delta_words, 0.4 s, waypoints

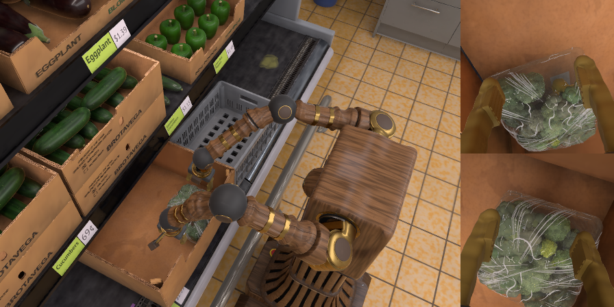R -57 1330 824, -8 98 18, 89 15 -43, 70. L -141 1345 621, -6 97 23, -89 -16 42, 70. Camera 1493, 3 81 58, 100 -4 0

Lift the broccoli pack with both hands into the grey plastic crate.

R right 15 down 44 away 28 tipaway 4 tipright 1 L left 4 down 37 near 8 tipaway 0
